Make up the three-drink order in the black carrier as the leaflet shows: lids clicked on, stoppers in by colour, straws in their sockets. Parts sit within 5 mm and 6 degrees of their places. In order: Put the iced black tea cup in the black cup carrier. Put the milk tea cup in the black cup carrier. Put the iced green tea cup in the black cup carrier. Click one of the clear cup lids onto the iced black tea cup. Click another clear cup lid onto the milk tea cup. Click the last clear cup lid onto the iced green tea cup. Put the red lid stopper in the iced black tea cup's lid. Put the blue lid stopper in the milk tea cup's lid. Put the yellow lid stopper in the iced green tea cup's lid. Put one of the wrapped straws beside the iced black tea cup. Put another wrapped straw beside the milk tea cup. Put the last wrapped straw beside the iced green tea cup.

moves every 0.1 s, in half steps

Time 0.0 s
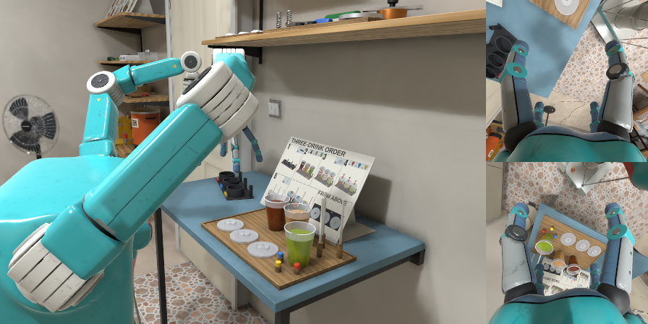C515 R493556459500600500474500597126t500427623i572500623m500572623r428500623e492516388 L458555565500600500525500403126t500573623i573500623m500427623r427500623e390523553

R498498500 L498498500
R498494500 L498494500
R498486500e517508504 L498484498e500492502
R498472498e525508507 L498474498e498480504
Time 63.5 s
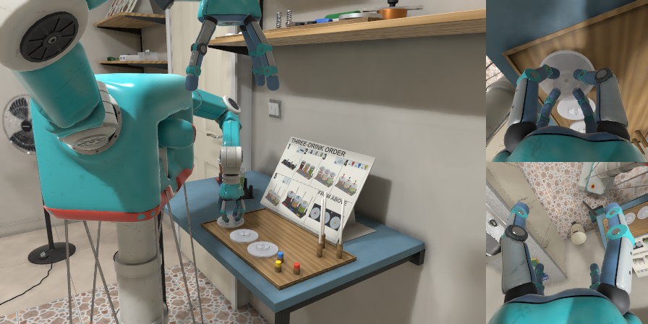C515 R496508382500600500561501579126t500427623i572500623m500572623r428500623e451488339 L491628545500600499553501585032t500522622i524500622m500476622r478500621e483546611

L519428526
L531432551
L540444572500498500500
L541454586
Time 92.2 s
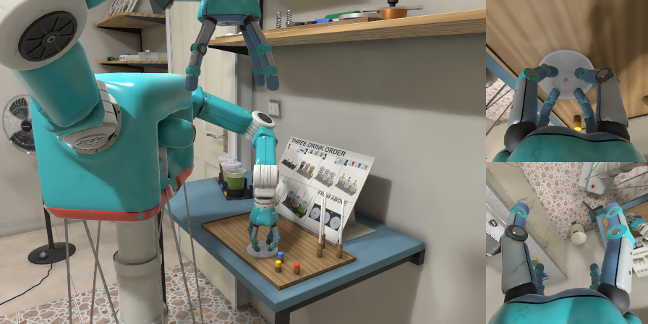C515 R496508382500600500561501579126t500427623i572500623m500572623r428500623e451488338 L516632500500600500566500575036t500524622i526500623m500475622r477500622e514556570

Lt500482490i471500484m500528484r527500485
Lt500484492i474500487m500524488r521500489
Lt500489495i480500491m500518492r514500493
hold
hold
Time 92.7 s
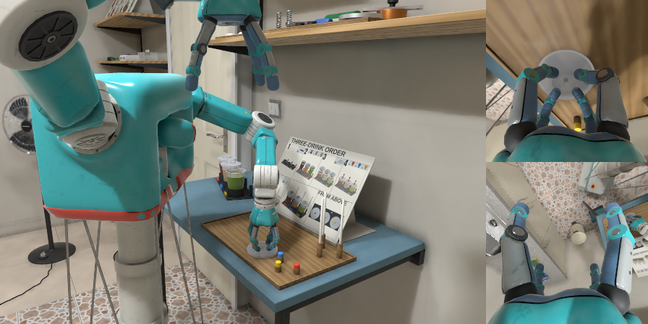C515 R496508382500600500561501579126t500427623i572500623m500572623r428500623e451488338 L516633500500600501566500575033t500523621i525500622m500476622r479500621e514556570

L498482504
L499462510
L501446532
L502440560500498500500
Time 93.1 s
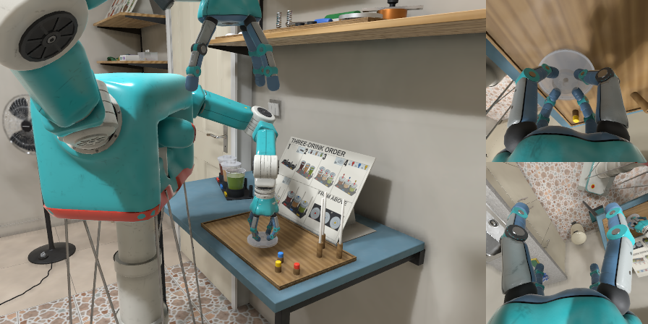C515 R497508382500600500561501579126t500427623i572500623m500572623r428500623e451488338 L516626504500600500566500575033t500523621i525500622m500476622r479500621e514552574

L500442582500496500500
L498448597500496500500e465442590
L496456601500496500500t500488494i478500489m501519491r516500492e453440593
L495460603500496500500t500489495i479500490m501518492r514500493e443440588
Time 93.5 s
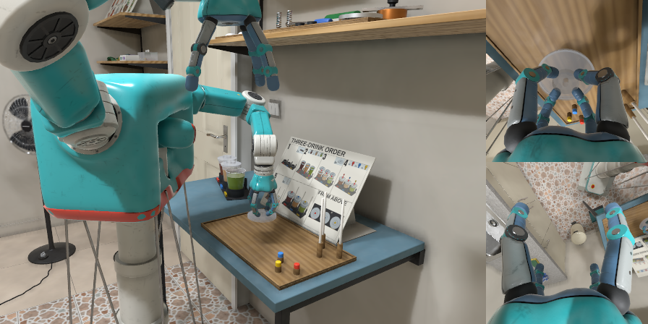C515 R496508382500600500561501579126t500427623i572500623m500572623r428500623e451488339 L516614526500600500563500577033t500523621i525500622m500476622r480500621e506539593

L493464605500494500500m501518492
L491468606m501518492
L487470606500496500500
L485470608500496500500m501518492
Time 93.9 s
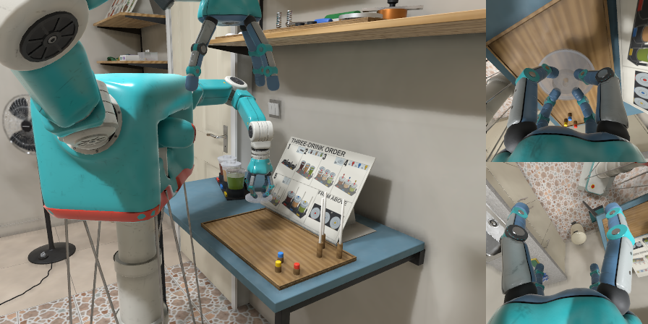C515 R496508382499600500561501579126t500427623i572500623m500572623r428500623e451488338 L515608550500600500561500580033t500523621i525500622m500476622r479500621e490527610

L481470609500494500500m501518492
L479472605m501518492
L477472605500496502500m502518492
L475472605500494502500m502518492
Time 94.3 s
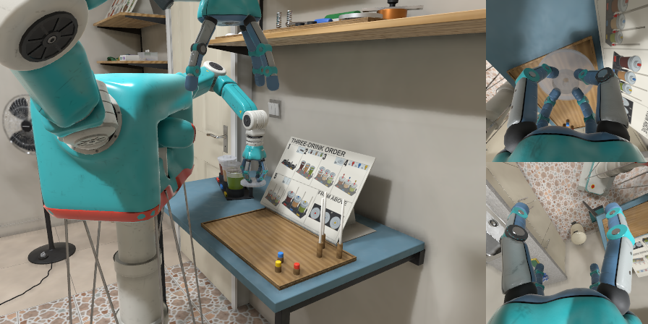C515 R496508382500600500561501579126t500427623i572500623m500572623r428500623e451488338 L510602573499600500558500582033t500523621i525500622m500476622r479500621e469513619

L472474603502494500500m502518492
L469474606m502518492
L467476604500496500500m502518492
L465480604500494500500m502518492r515501493
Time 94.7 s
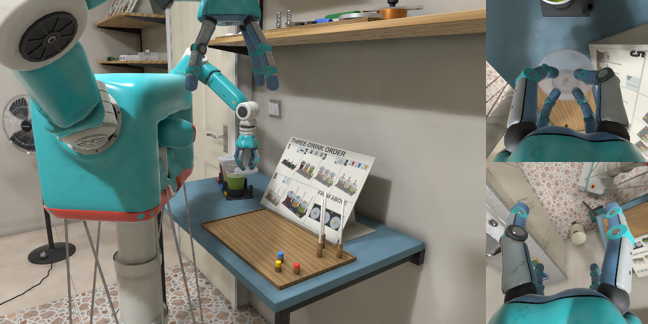C515 R496508382500600500561501579126t500427623i572500623m500572623r428500623e451488338 L504598596499600500554500584033t500523621i525500622m500476622r479500621e452501619

L463484604500496498500m502518492e440464488
L462490598500496498500m502518492e451476489
L466502584m502518492
L474514561500498500500m502518492r515501493
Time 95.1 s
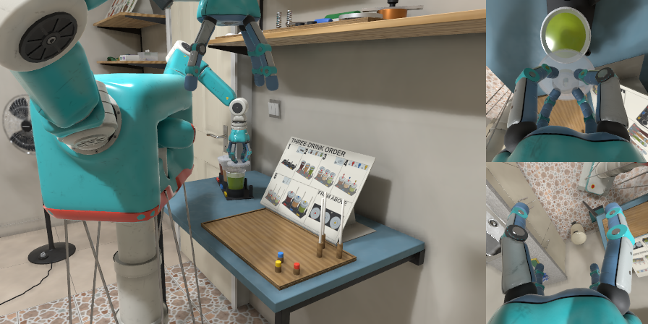C515 R496508382500600500561501579126t500427623i572500623m500572623r428500623e451489339 L496597616500600500552500585033t500523621i525500622m500476622r480500621e441495617

L486524536m502518492r515501493
L493528513m502518492r515501493
L498518502502500500500m503518492r515501493
Li479501490m503518492r515501493
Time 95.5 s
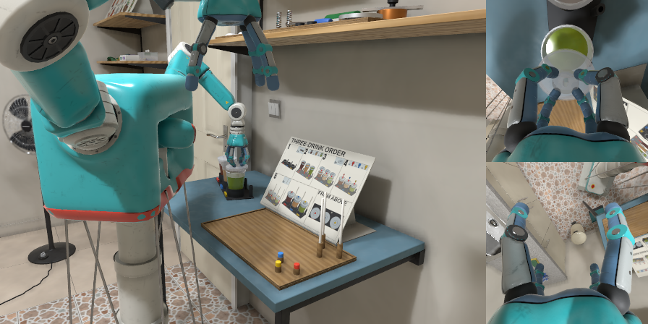C515 R496508382500600500561501579126t500427623i572500623m500572623r428500623e451489339 L495602619500600501552500585033t500523621i525500622m500476622r480500621e443497618

Li479501490m503518492r515501493
Li479501490m503518492r515501493
Li479501490m503518492r515501493
Li479501490m503518492r515501493
Li479501491m503518493r515501493
Li479501491m503518493r515501493
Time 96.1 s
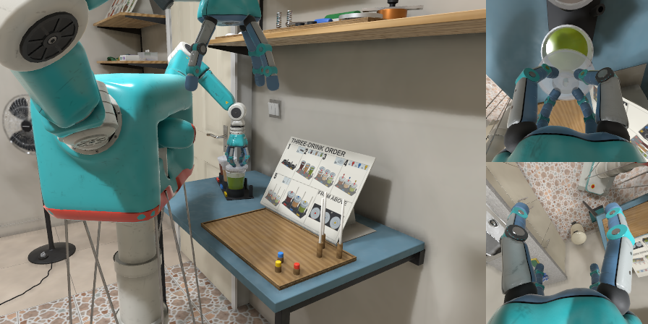C515 R496508382500600500561501579126t500427623i572500623m500572623r428500623e451488339 L495602619500600501552499585033t500523621i525500622m500476622r480500621e443497618

Li479501490m503518492r515501493
Li479501490m503518492r515501493
L500500500m503518492r515501493
L501502506502500504500i479501490m503518492r515501493
L499502514507500507500i479501490m504518492r515501493
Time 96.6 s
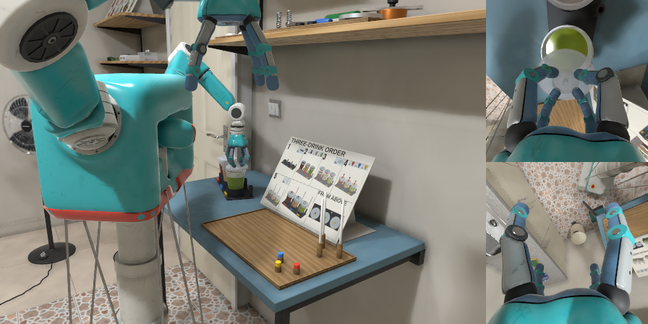C515 R496508382500600500561501579126t500427623i572500623m500572623r428500623e451489339 L495602619499600501552499585033t500523621i525500622m500476622r480500621e443497618

L498506522511500507500i479501490m504518492r515501493
L495510525510500503500i479501490m504518492r515501493
L494510519508500501500i479501490m504518492r515501493
L495510513506500501500i479501490m504518492r515501493
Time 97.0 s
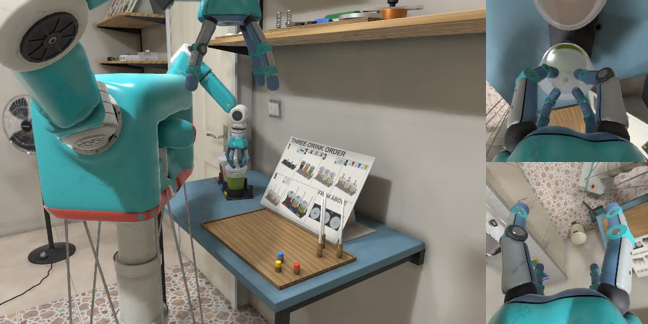C515 R496508382500600500561501579126t500427623i572500623m500572623r428500623e451489339 L494604623496600508552496585033t500523621i525500622m500476622r480500621e445498618

L497512508i479501490m504518492r515501493
L499512506i479501490m504518492r515501493
L498506504i478501490m504518492r515501493
L496502504498500500500i478501490m504518492r515501493
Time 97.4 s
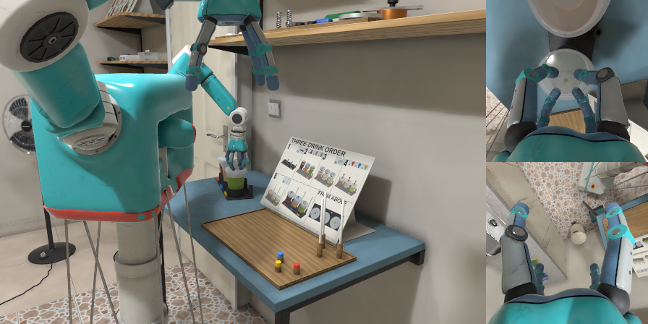C515 R496508382500600500561501579126t500427623i572500623m500572623r428500623e451489339 L494607625495599510552494585033t500523621i525500622m500476622r480500621e447500619

L496502504494500499500i478501490m504518492r515501493
L498502504492500497500i478501490m504518492r514501493
L500502502490500497500i478501490m504518492r514501493
L500504502490500497500t501487494i475501487m504521490r517501491
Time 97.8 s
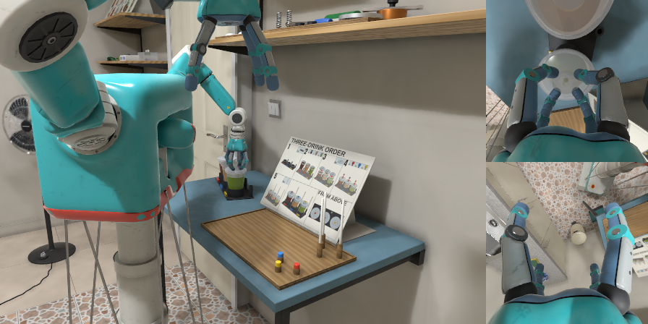C515 R496508382500600500561501579126t500427623i572500623m500572623r428500623e451488339 L494608626497600504552498585033t500523621i525500622m500476622r480500621e447500619

Lt501485493i473501485m504523488r520501489
L500502500t501483492i470501483m504526486r523501487
Li470501483m504526486r523501487
Li470501483m504526486r522501487
Li470501483m504526486r522501487
Li470501483m504526486r522501487
L500504500i470501483m504526486r522501487
L500510500i470501483m504526486r522501487
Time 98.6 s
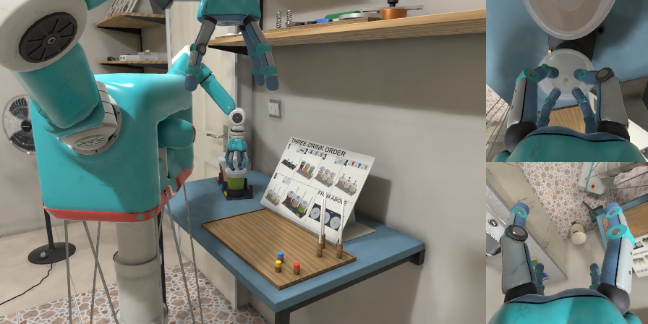C515 R496508382500600500561501579126t500427623i572500623m500572623r428500623e451488339 L494608626497600501552500585033t500523621i525500622m500477621r480500620e447500619

L500518500i471501484m504525487r522501488
L500524500i471501484m504525487r522501488
L500530500t500483491m500526486r523500487
L500532502
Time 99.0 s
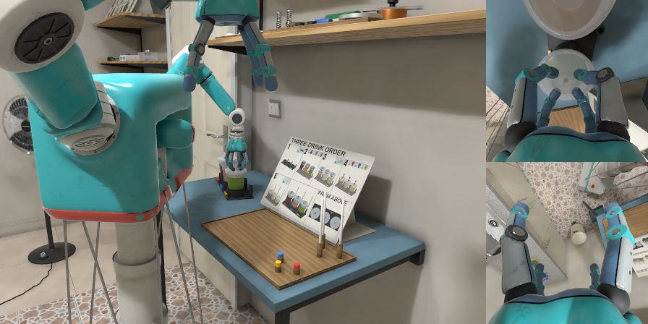C515 R496508382500600500561500579126t500427623i572500623m500572623r428500623e451488339 L494609626498600502552499586032t500523621i525500622m500477621r480500620e447500619

hold
L500522500
L500512500
L500502500
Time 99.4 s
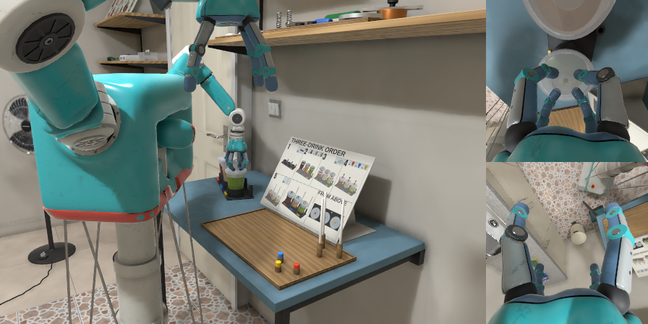C515 R496508382500600500561500579126t500427623i572500623m500572623r428500623e451489339 L494609626498600502552500585032t500523621i525500621m500477620r480500620e447500619

L498492500
L498486500
L500482500
L500486498
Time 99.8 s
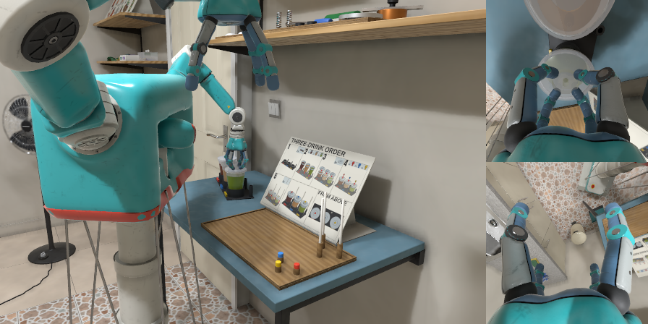C515 R496508382500600499561501579126t500427623i572500623m500572623r428500623e451489339 L494607626497600501552500585032t500523621i525500622m500477621r480500620e446499619

hold
hold
hold
L500496500
hold
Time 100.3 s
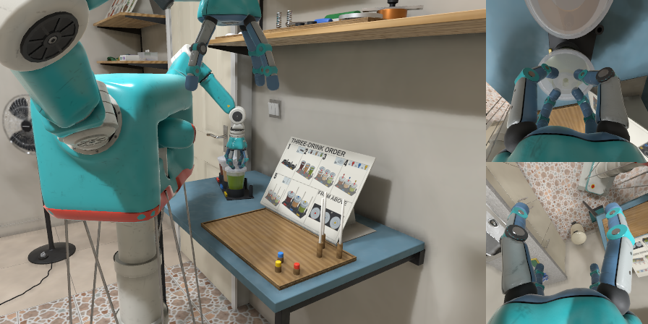C515 R496508382500600500561501579126t500427623i572500623m500572623r428500623e451488339 L494607626497600501552500585032t500523621i525500622m500477621r480500620e446499619

hold
L500502500
L498506500
L498506500
L498504500
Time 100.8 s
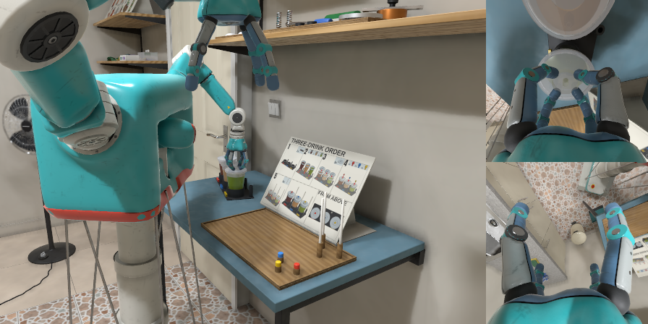C515 R496508382500600500561501579126t500427623i572500623m500572623r428500623e451488339 L494608626498600501552500585032t500523621i525500622m500477621r480500620e447500619

hold
L498500500
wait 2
Lt500487494i477500489m500521490r517500491
L498498500t500496499i492500498m500508498r506500498
Lt500501500i501500500m500499500r499500500
L498496500t500502500i502500500m500498500r498500500
Lt500503500i503500500m500497500r497500500
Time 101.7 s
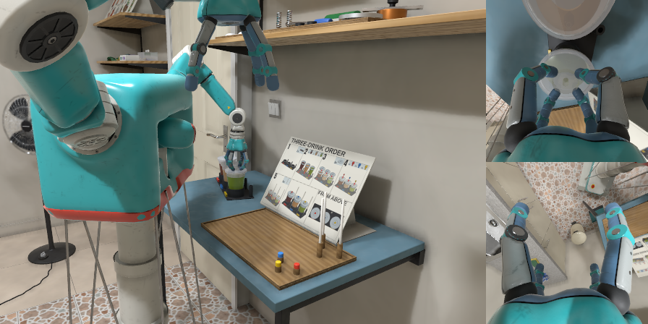C515 R496508382500600500561501579126t500427623i572500623m500572623r428500623e451489339 L494608626497600501552500585036t500524621i527500622m500475621r478500621e447500619

L500494500t500503500i503500500m500497500
L500488500i502500500r498500500
L500482498t500500499i501500500
L500480498t500502500i501500500m500497500r495500501
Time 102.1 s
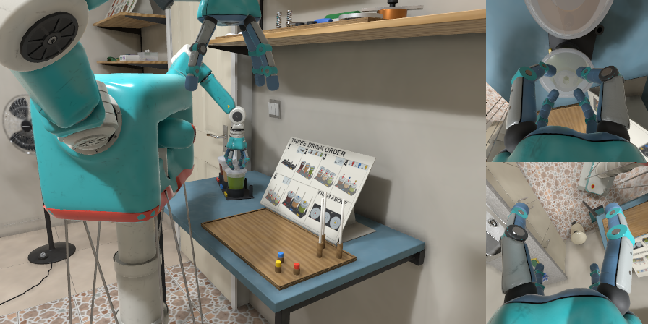C515 R496508382500600500561501579126t500427623i572500623m500572623r428500623e451489339 L494606626497600501552500585042t500527621i530500622m500472622r476500621e446499619

L498480500t500504501i502500500m500497501r493500502
Lt500504502i502500501m500497501
L500494500t500503502m500497502r495500502
Lt500502501m500498501r497500501
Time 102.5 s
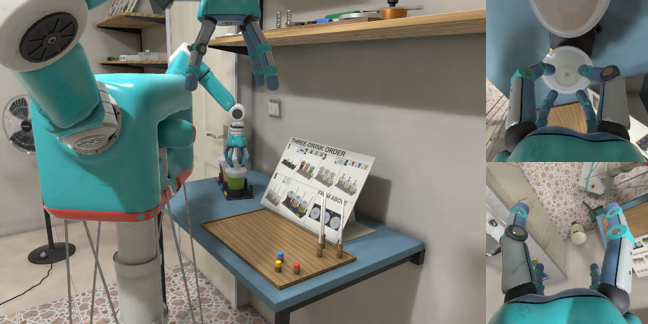C515 R496508382500600500561501579126t500427623i572500623m500572623r428500623e451488339 L494604626497600501552500585049t500531622i532500623m500469622r470500622e444497618

L500498500i501500500
L500496498t500496500i496500500m500504500r504500500
L503488490t500491500i491500500m500509500r509500500
L505480475500502500500t500491497i486500496m500514496r514500496
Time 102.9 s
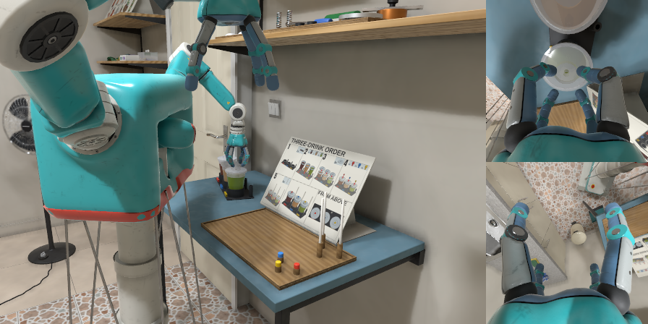C515 R496508382500600499561501579126t500427623i572500623m500572623r428500623e451489339 L494603624498600501552500585040t500526623i527500623m500473623r473500623e444497618

L513480448500504500500t500498500i498500500m500503500r503500500
L520486424500506500500t500497500i497500500m500503500r503500500
L526494405500508500500t500487495i483500492m500517492r517500492
L528500399498508500500t500499501i499500501m500502501r501500501
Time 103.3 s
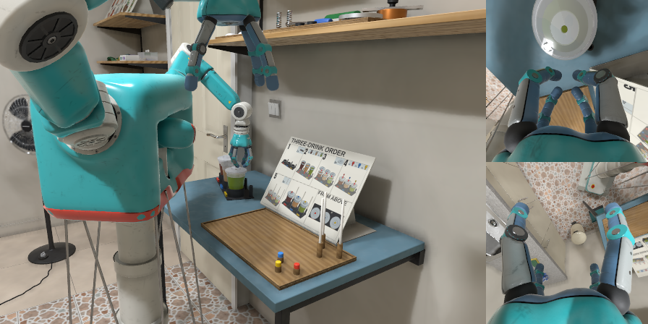C515 R496508382500600500561501579126t500427623i572500623m500572623r428500623e451488339 L498600610498600502556500583027t500520621i520500621m500481621r481500621e446497618

L529504396498508500500t500495498i492500497m500508497r508500497
L529504394500508500500t500487494i481500490m500519490r519500490
L527504395500508500500t500502502i505500503m500495503r495500503
L528506397500508500500i510500505m500489505
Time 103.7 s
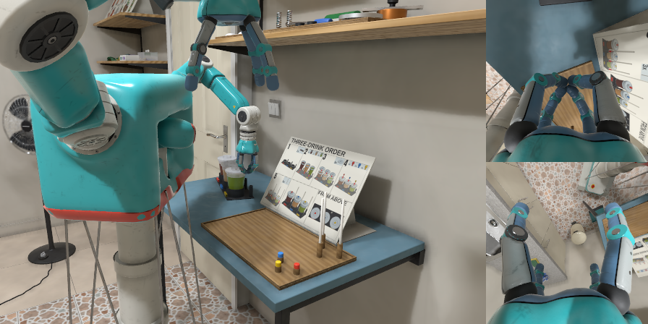C515 R496508382500600500561501579126t500427623i572500623m500572623r428500623e451488339 L505601584498600501561500579012t500514620i511500619m500489620r489500619e456505620

L529506396500508500500r486500506e580548496
L529506394498510500500e591546485
L529504396500510500500
L527506395500508500500
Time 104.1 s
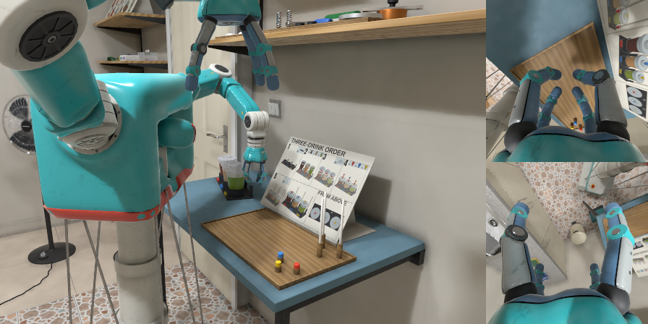C515 R496508382500600500561501579126t500427623i572500623m500572623r428500623e451488338 L512603561498600502567500575028t500521623i521500623m500479623r479500623e475516617

L529504394500508500500
L529504394498508500500
L529504394498508500500
L529504394500508498500e587538427
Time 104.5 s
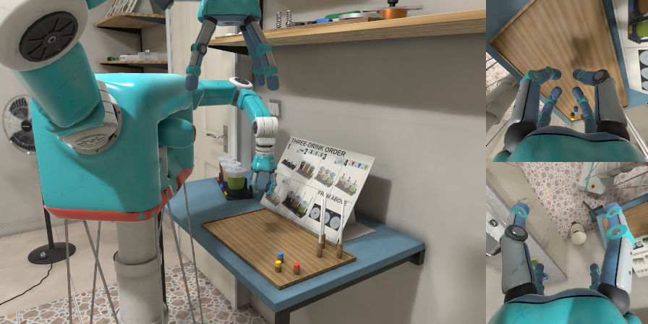C515 R496508382500600499561501579126t500427623i572500623m500572623r428500623e451488338 L518604538498600501571500571029t500521623i521500623m500479623r479500623e495527606

L529504396500508498500
L529504396500510500500
L529504394498510500500
L529504396498508498500
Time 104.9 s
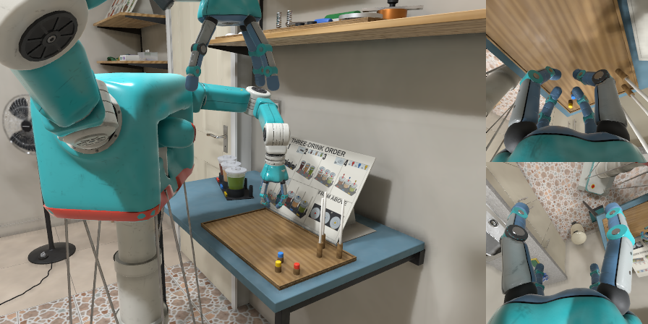C515 R497508382500600499561501579126t500427623i572500623m500572623r428500623e451488338 L525606515499600501576500565029t500521623i521500623m500479623r479500623e511534587

L528504397500508498500
L527506395500508500500
L529510394498508500500e534514398
L529512396498508498500
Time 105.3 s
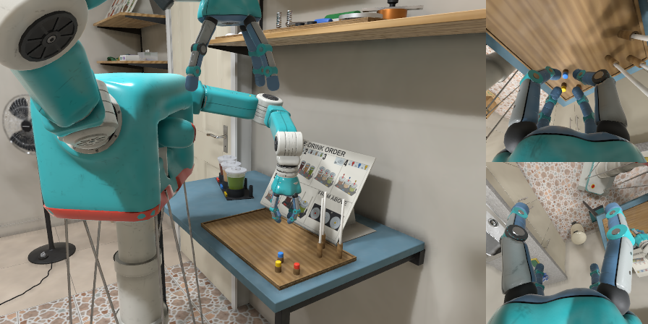C515 R496508382500600499561501579126t500427623i572500623m500572623r428500623e451488338 L531608492499600501579500561029t500521623i521500623m500479623r479500623e520539566

L530516398498508498500
L526522403500508498500
L522530417500508498500
L516536440
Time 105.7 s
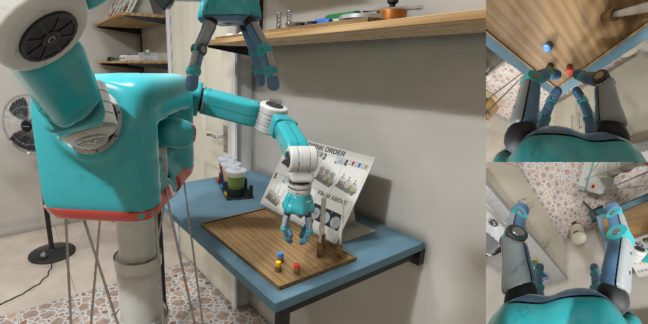C515 R496508382500600500561501579126t500427623i572500623m500572623r428500623e451488338 L536614472500600501583500556029t500521623i521500623m500479623r479500623e522543544

L509538469498502498500
L501532492
L498518500
L498504500500500500500
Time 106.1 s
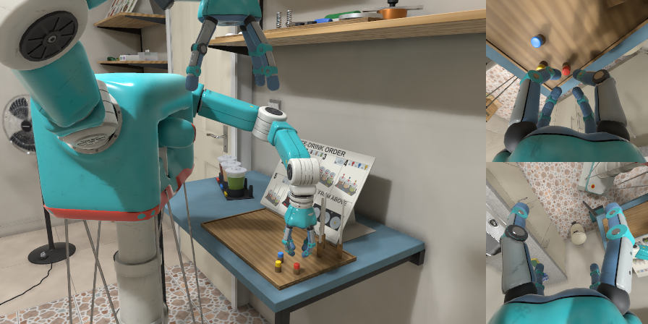C515 R496508382500600499561501579126t500427623i572500623m500572623r428500623e451488338 L537620470500600500583500556029t500521623i521500623m500479623r479500623e521547539

hold
hold
hold
hold
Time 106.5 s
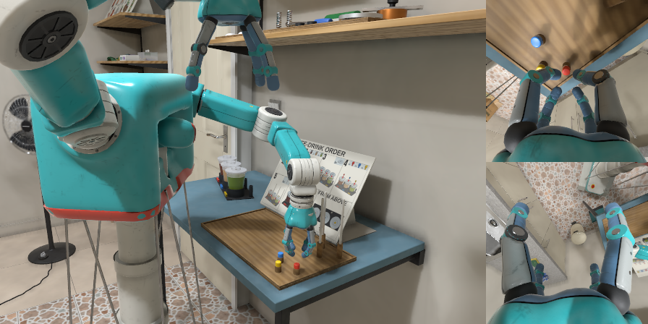C515 R496508382500600500561501579126t500427623i572500623m500572623r428500623e451488338 L537620470500600500583500556029t500521623i521500623m500479623r479500623e521547539

L498508500
L496520500
L496532500
L496538500
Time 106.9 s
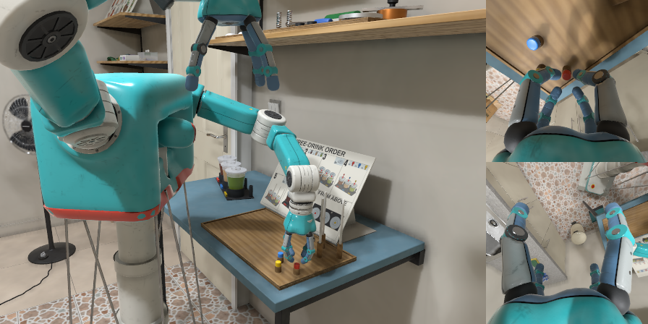C515 R496508382500600500561501579126t500427623i572500623m500572623r428500623e451488338 L537625470500600501583500556029t500521623i521500623m500479623r479500623e520550538

L498534500
L498524500
L498512502
hold
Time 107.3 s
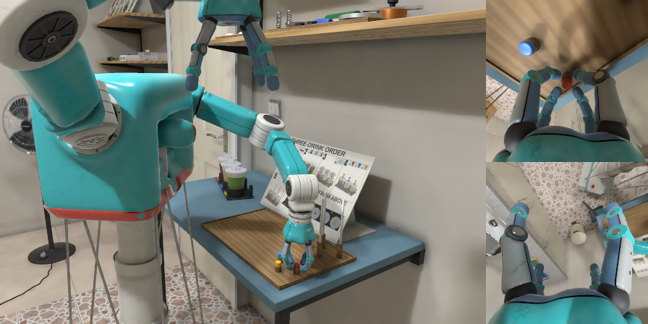C515 R496508382500600500561501579126t500427623i572500623m500572623r428500623e451488338 L537630470500600500583500556029t500521623i521500623m500479623r479500623e519553537

hold
hold
Lt500495500i496500500m500504500r504500500
L500496498t500494500i495500500m500505500r505500500
Lt500494500m500505500r505500500
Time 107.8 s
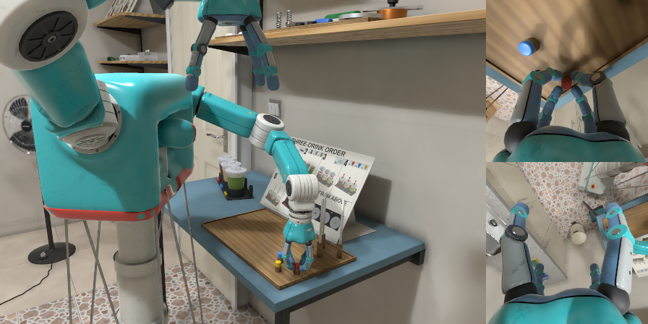C515 R496508382500600500561501579126t500427623i572500623m500572623r428500623e451488338 L537630470500600500583500556021t500516623i518500623m500482623r482500623e519553537

Lt500495500i495500500m500505500r505500500
Lt500496498i495500498m500505498r505500498
Lt500487493i482500490m500518490r518500490
Lt500498499i498500499m500503499r503500499
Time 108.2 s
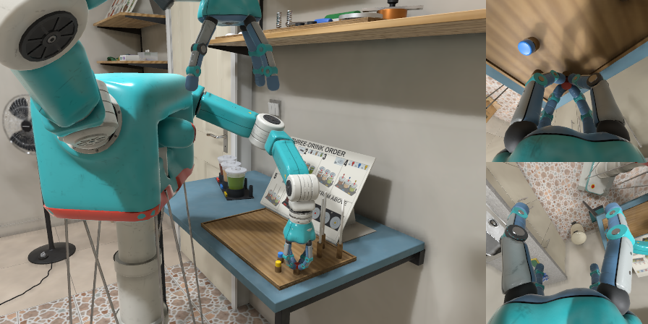C515 R496508382500600500561501579126t500427623i572500623m500572623r428500623e451488338 L537630470500600500583500556011t500511622i512500621m500487622r488500621e519553537

Lt500494497i492500496m500509496r508500496
Lt500487493i482500490m500519489r518500490
Lt500482488i475500483m500526482r525500483
Lt500483490i477500485m500524484r523500485
Lt500485491i479500487m500522486r521500487
Lt500486492i480500488m500521487r520500488
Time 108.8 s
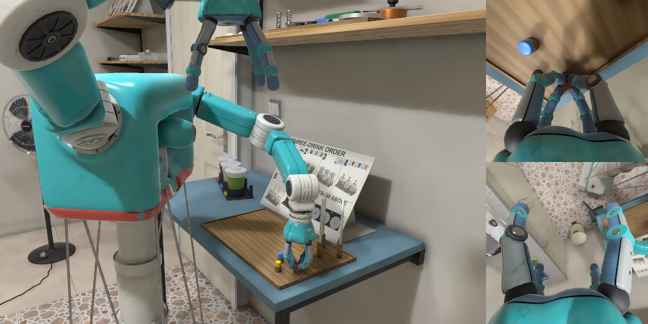C515 R496508382500600500561501579126t500427623i572500623m500572623r428500623e451488338 L537630470500600500583500556010t500510622i512500621m500487622r489500621e519553537

L498494500t500487492i482500489m500520488r518500489
L498480500t500487493m500519489
L498464502t500488493i483500490m500518489r517500490
L492456517i484500491m500518490r516500491
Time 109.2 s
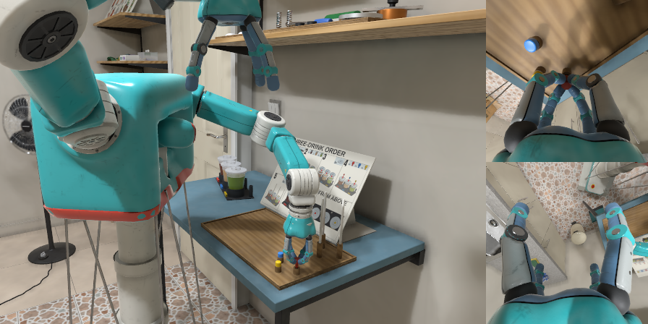C515 R497508382500600500561501579126t500427623i572500623m500572623r428500623e451488338 L537625470500600500583500556010t500510622i512500622m500487622r488500622e520551538

L482456538500498500500t500489494i485500492m500517491
L471462565500496500500t500490494i486500492m500516491r514500492
L463470586500494500500m500515491
L458476599500494500500t500491495i487500493m500515492r513500493
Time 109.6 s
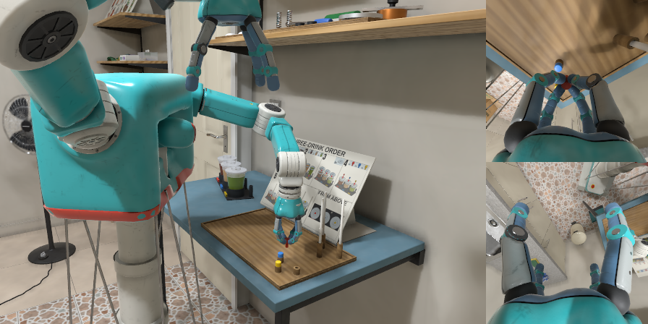C515 R497508382500600500561501579126t500427623i572500623m500572623r428500623e451488338 L531619483500600500581500558010t500511622i512500622m500487622r488500622e521546553

L458480601500494500500m500514492
L458480603502494502500r512500493
L458480603502494502500i488500493
L458480603500494502500
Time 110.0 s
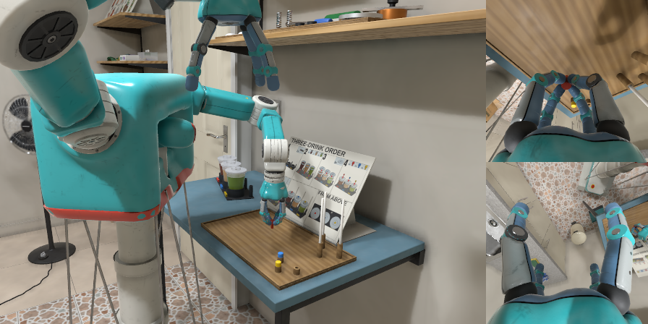C515 R497508382500600500561501579126t500427623i572500623m500572623r428500623e451488338 L523615505500600500579500562010t500511622i512500622m500487622r488500622e516542576

L460480603500492500500e456466595
L462480602502492500500e449460592
L462480602502494500500e439460589
L463480604500494502500e427458588
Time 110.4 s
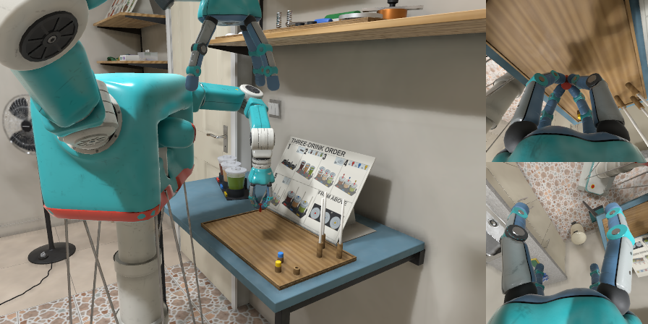C515 R497508382499600500561501579126t500427623i572500623m500572623r428500623e451488338 L514610530500600500575500566010t500511622i512500622m500487622r488500622e505534596

L465480604500494502500e418454583
L464480602500494500500e413450573
L466480602500494500500e406440564
L467482604500494500500
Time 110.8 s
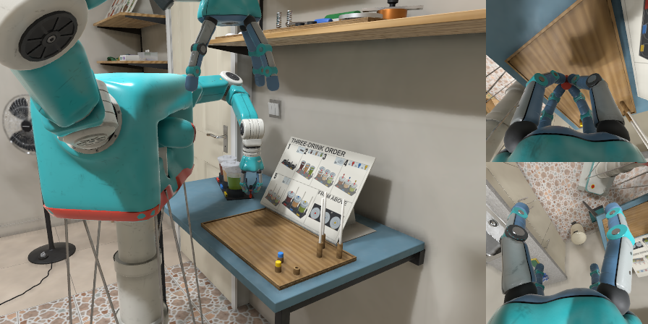C515 R496508382499600500561501579126t500427623i572500623m500572623r428500623e451488338 L507607553500600500572500570010t500511622i512500622m500487622r488500622e485523613

L469480604500494500500
L469480604502494500500
L469478606502494500500
L471478604500494500500
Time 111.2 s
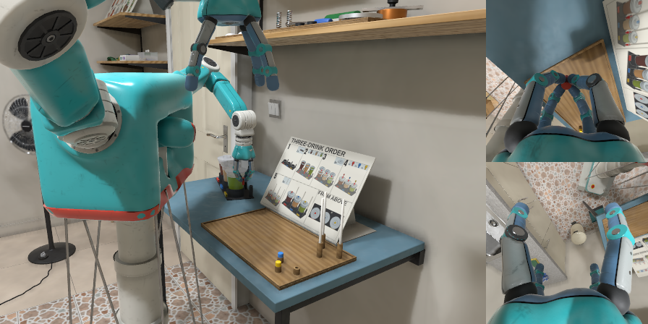C515 R496508382500600500561501579126t500427623i572500623m500572623r428500623e451488338 L501603576500600501569500573010t500511622i512500622m500487622r488500622e463509620

L471480606500492500500
L473480605500492500500
L475478607500494500500
L475478607500494500500e438468486
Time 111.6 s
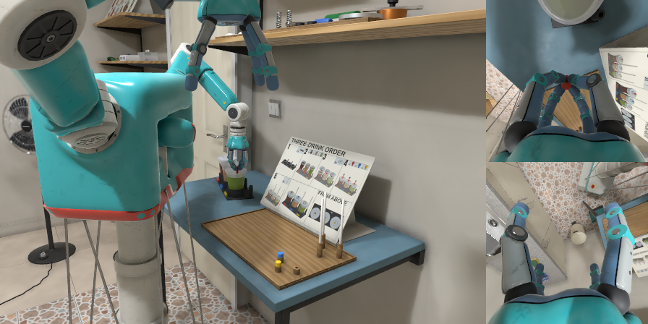C515 R496508382500600500561501579126t500427623i572500623m500572623r428500623e451488338 L495599599500600500564500576010t500511622i512500622m500487622r488500622e445497618

L475480605500494500500e448478487
L477480605500494498500
L477478607500494498500
L479478607502494500500
